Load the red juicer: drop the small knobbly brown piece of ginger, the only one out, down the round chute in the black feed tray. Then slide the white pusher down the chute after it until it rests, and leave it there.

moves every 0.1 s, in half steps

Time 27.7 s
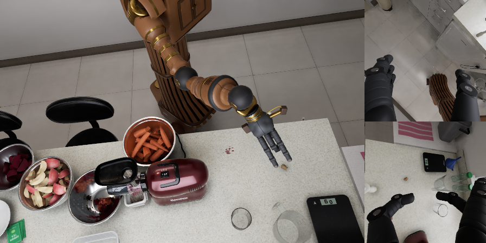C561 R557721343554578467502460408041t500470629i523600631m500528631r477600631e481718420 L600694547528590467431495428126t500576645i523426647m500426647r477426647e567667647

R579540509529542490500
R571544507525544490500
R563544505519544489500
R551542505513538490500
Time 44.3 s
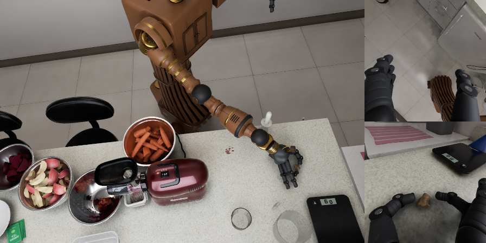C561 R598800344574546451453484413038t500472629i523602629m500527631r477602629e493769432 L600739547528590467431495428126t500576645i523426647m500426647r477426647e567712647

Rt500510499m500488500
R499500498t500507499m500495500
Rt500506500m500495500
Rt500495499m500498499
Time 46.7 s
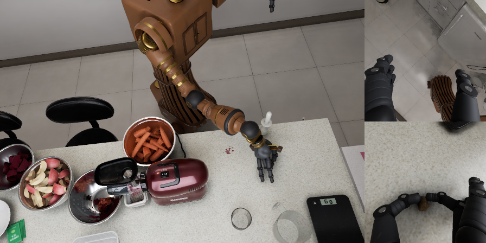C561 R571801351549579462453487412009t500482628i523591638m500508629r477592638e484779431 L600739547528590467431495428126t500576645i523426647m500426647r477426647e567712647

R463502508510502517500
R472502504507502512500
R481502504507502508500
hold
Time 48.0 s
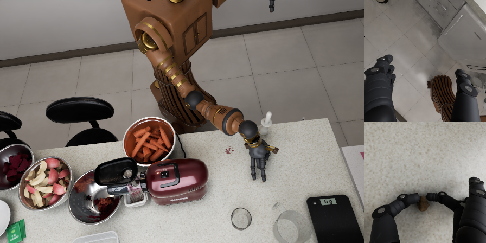C561 R563801353539587468453489412013t500479629i523591638m500510629r477592638e484778430 L600739547528590467431495428126t500576645i523426647m500426647r477426647e567712647

Rt500489501i500505496m500515501r500505496
Rt500490501i500508494m500516501r500506496
Rt500494501i500509493r500507495
Ri500507495r500507494
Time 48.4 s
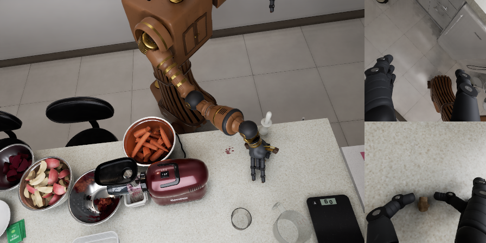C561 R563801353539586468453489412037t500471629i523598633m500526630r477598633e484778430 L600739547528590467431495428126t500576645i523426647m500426647r477426647e567712647

Rt500498501i500504496m500503500
R500500500501500502500t500499500i500502498
R500500500505502504500i500502498r500503498
R501500502509504508500i500503498
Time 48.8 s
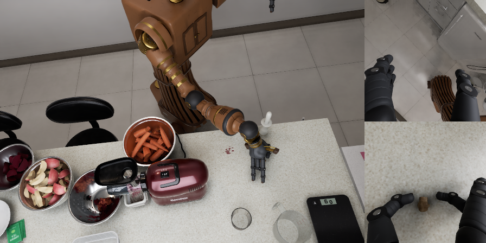C561 R563801353538587469453489412041t500469629i523599632m500528630r477599632e484777430 L600739547528590467431495428126t500576645i523426647m500426647r477426647e567712647

R498498501512506514500t500501500r500504497
R495498503517506518500i500502498r500502498
R492500507520508518500
R492500509517508518500
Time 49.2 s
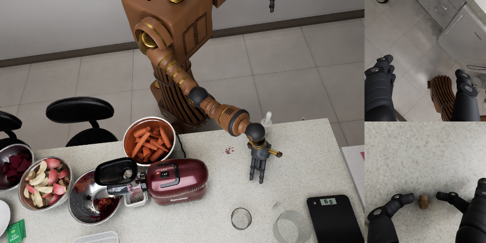C561 R562802354527594478450494414041t500470629i523602630m500528630r477602630e489765427 L600739547528590467431495428126t500576645i523426647m500426647r477426647e567712647

R490500510513506515500r500503498
R491500508510504510500
R493500504506502506500r500502498
hold
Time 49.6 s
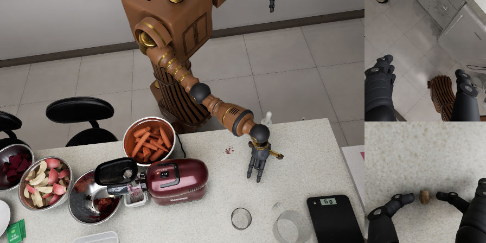C561 R560802356517598486447497415041t500470629i523602629m500528630r477603629e492758426 L600739547528590467431495428126t500576645i523426647m500426647r477426647e567712647

hold
hold
R499500498502502499500
hold
R499504498
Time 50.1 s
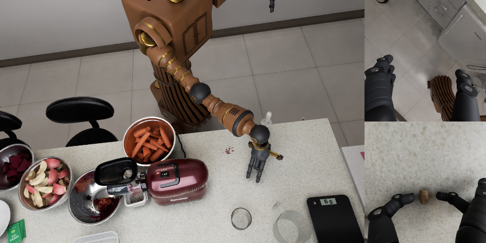C561 R559802355517598487446498416041t500470629i523602629m500528630r477603629e492757425 L600739547528590467431495428126t500576645i523426647m500426647r477426647e567712647

R499508498
R499512498
R499512498
R499500498t500499501
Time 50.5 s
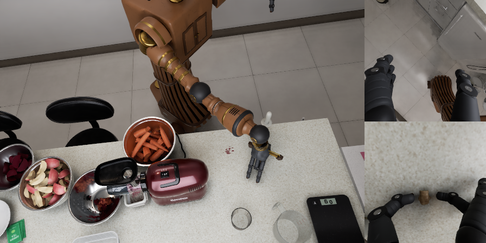C561 R559803356517598487446498416040t500470628i523602629m500529630r477603628e492756425 L600739548528590467431495428126t500576645i523426647m500426647r477426647e567712647

Rm500500501r500499501
hold
Rt500499501
hold
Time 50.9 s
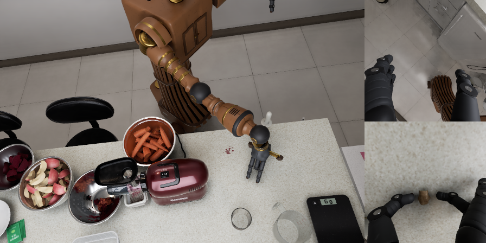C561 R559802355517598487446498416041t500470629i523602629m500529631r477603629e492756425 L600739547528590467431495428126t500576645i523426647m500426647r477426647e567712647

hold
R500504500t500505501m500495500
R500506500t500505500
Rm500495500
Rt500503500m500495500
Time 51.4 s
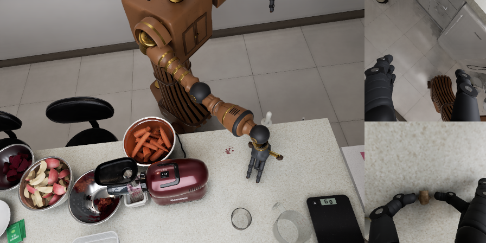C561 R559803355517598487446498416034t500473629i523602629m500525631r477603629e492756425 L600739547528590467431495428126t500576645i523426647m500426647r477426647e567712647

Rm500495500
Rt500502500m500495500
Rt500503500m500495500
Rt500503500m500495500
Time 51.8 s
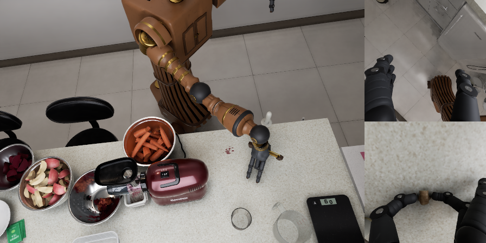C561 R559803355517598487446498416026t500475628i523602629m500519630r477603629e492756425 L600739547528590467431495428126t500576645i523426647m500426647r477426647e567712647

Rt500504500m500495500
Rm500495500
Rt500499501m500500501
Rt500501500i500499501m500497499r500498501
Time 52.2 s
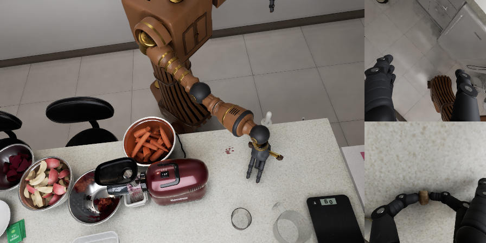C561 R559803355517598487446498416020t500478628i523602629m500515631r477603629e492756425 L600739547528590467431495428126t500576645i523426647m500426647r477426647e567712647

Rt500502499i500495504m500494497r500495504
Rt500504499i500494505m500492496r500494505
Ri500494505m500493496r500494505
Rt500506499i500494505m500492497r500494505
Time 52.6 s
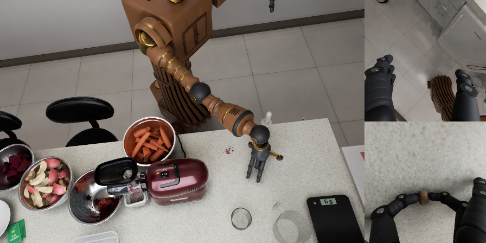C561 R559803355516598487446498416018t500478628i523597634m500514630r477601630e492756425 L600739547528590467431495428126t500576645i523426647m500426647r477426647e567712647

Ri500494505m500492496r500494505
Ri500493505
R500504500i500494504m500491496r500494505
R500494500e500490500 L500490500e500490500
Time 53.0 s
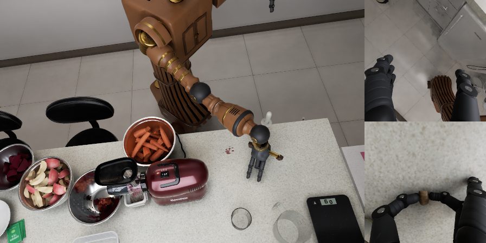C561 R559802355516598486446497416018t500479628i523589640m500515631r477600631e492756425 L600739547528590467431495428126t500576645i523426647m500426647r477426647e567712647

R500478500i500496502r500494505e500474500 L500474500e500474500
R501460502i500496502m500491495r500494505e499460498 L499458498e489444502
R498448501i500496502r500493505e499454498 L497448499e479420503
R498450501i500495502r500493505e500454500 L498450501e485430502
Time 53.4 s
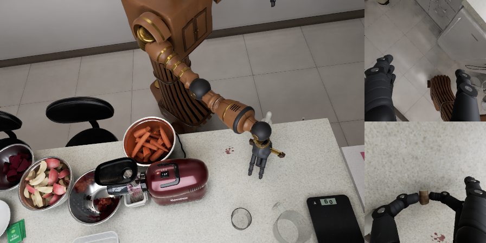C561 R560795355516598487446498416017t500479628i523585642m500515631r477594637e492749425 L600731547528590467431495428126t500576645i523426647m500426647r477426647e565700647

R498456501i500495502r500493504e500458500 L500456500e496454500
R500462500i500495502r500493504e500460500 L502460499e502464499
R502470499i500496502r500494503e500460500 L502468499e520494498
R500484500r500494503e500474500 L500484500e526518497
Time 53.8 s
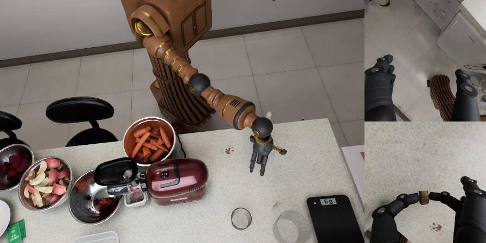C561 R559786355517598487446498416017t500479628i523579645m500515631r477584642e492740425 L600722547528590467431495428126t500576645i523426647m500426647r477426647e566693647

Rr500494503 Le512514497
hold
Rr500496502
hold
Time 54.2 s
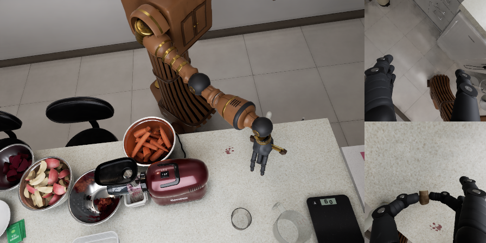C561 R559786355517598487446498416017t500479628i523577645m500515631r477579645e492739425 L600722547528590467431495428126t500576645i523426647m500426647r477426647e567695647

R500496500
R497488499
R495478499
R483466491496502498500
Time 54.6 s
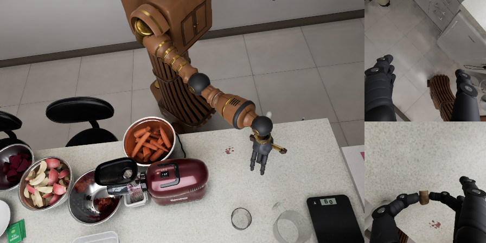C561 R559783355517598487446498416017t500479628i523577645m500515631r477578645e492739425 L600722547528590467431495428126t500576645i523426647m500426647r477426647e567694647

R470454485494504497500
R453446479493506495500
R442438471489508493500
R434436466486508492500
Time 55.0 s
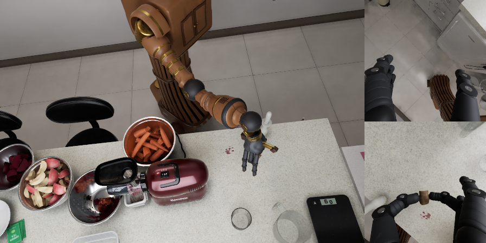C561 R550772350520596479442495419017t500479628i523577645m500515631r477578645e486746423 L600722547528590467431495428126t500576645i523426647m500426647r477426647e567694647

R428434463486508492500
R427434461486508492500
R428436463486508492500
R427438461486508492500
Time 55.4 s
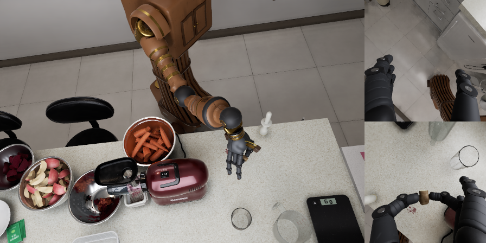C561 R532756340525591466436489424017t500479628i523577645m500515631r477578645e475750418 L600722547528590467431495428126t500576645i523426647m500426647r477426647e567694647

R425440462486508492500
R425438462486510492500
R422440462484512493500
R422444464484512493500
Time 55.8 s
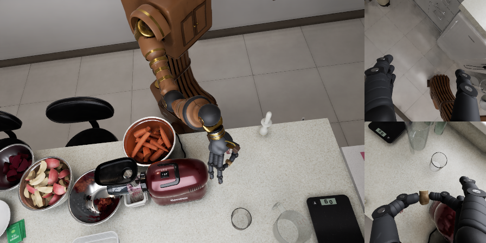C561 R515742332527584453429485431017t500479628i523577645m500515631r477578645e462749412 L600722547528590467431495428126t500576645i523426647m500426647r477426647e567694647

R421446467486514492500t500504499m500490494
R416446467486518492500
R414448471484520493500
R412454475484522493500
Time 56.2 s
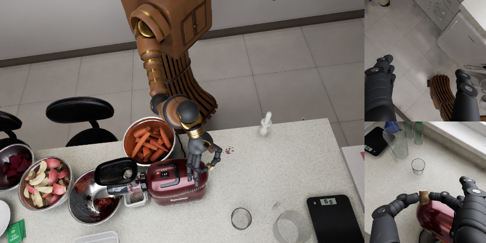C561 R499732325525578442421482441017t500479629i523577645m500515631r477578645e448748407 L600722547528590467431495428126t500576645i523426647m500426647r477426647e567694647

R409458479487524494500
R408462481487528494500
R408466484487532494500
R411472489490532494500
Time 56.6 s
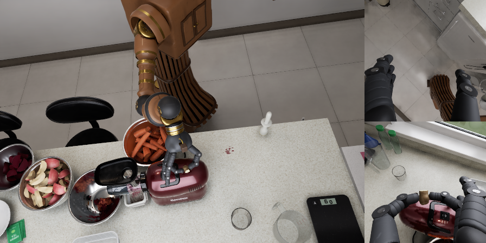C561 R478723321516570430410482461018t500479629i523577645m500514631r477578645e432746405 L600722547528590467431495428126t500576645i523426647m500426647r477426647e567694647

R414478495491532496500
R418484499491534496500
R422488501494534497500
R426492504494534497500
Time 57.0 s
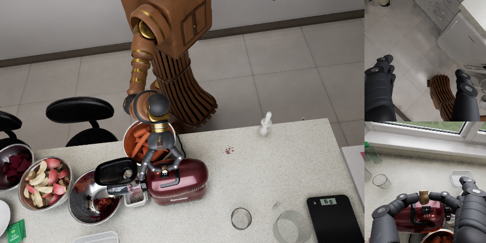C561 R458719320497565424402483490018t500479629i523577645m500514631r477578645e418744406 L600722547528590467431495428126t500576645i523426647m500426647r477426647e567694647

R429496504494534497500
R430496506495534496500
R430496506495534496500
R430496506494534497500
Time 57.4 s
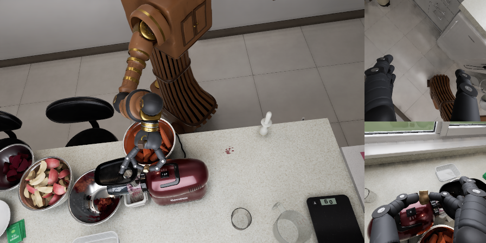C561 R444719321481562423402486513018t500479629i523577645m500514631r477578645e408741408 L600722547528590467431495428126t500576645i523426647m500426647r477426647e567694647

R430498506494534497500
R431498505494532497500
R438496504494530497500
R447496505496526498500
